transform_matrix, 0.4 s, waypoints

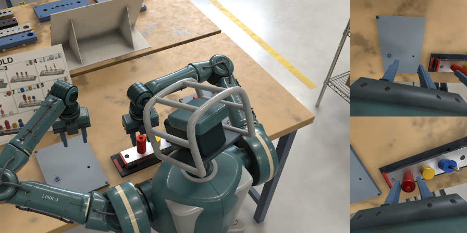R 323 35 93, 0 0 -100, -11 -99 0, 42. L 378 242 145, 1 0 -100, -19 -98 0, 50. Base. Camera -505 400 1138, 60 -36 -72, -48 -87 3
right matrix: 0.994 -0.107 -0.004 0.323 -0.107 -0.994 0.002 0.035 -0.004 -0.002 -1.000 0.093; gripper: 0.042
left matrix: 0.981 -0.195 0.006 0.378 -0.195 -0.981 -0.002 0.242 0.007 0.001 -1.000 0.145; gripper: 0.050
base: 0.000 0.000 0.000

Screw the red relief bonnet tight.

right matrix: 0.995 -0.100 -0.004 0.323 -0.100 -0.995 0.002 0.035 -0.005 -0.001 -1.000 0.093; gripper: 0.004
left matrix: 0.981 -0.195 0.006 0.378 -0.195 -0.981 -0.002 0.242 0.006 0.001 -1.000 0.145
